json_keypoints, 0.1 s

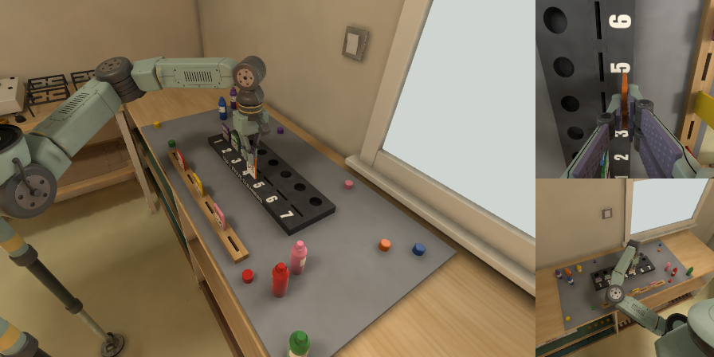R 761 -29 135, -1 -1 -100, -100 0 1, 5. Base. Camera 431 -614 606, 43 64 -64, 84 -54 2
{"arm": {"points": [762.2, -28.2, 255.0, 773.9, -29.0, 134.9, 749.0, -28.9, 135.1]}, "base": [0.0, 0.0, 0.000]}

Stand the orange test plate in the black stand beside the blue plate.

{"arm": {"points": [792.6, 5.2, 252.8, 802.6, 4.8, 132.9, 782.6, 4.9, 132.8]}}
